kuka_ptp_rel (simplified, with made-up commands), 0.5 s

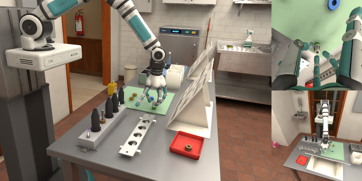R joints -16 51 90 0 39 31, 625 164 913, 0 0 -100, 97 -26 0, 36, tips 0 -26 147, 110 -36 131, 16 21 147, -15 21 147, -110 -36 132. Torso joints 798. Base. Camera 837 -796 1348, -29 89 -36, 94 33 4

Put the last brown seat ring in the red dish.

PTP_REL {A1 5.29, A2 -11.45, A3 12.52, A4 -0.14, A5 -1.44, A6 -7.43}
GRIP(36.6)
SET_index({index_x 0.2, index_y 0.5, index_z -0.1})
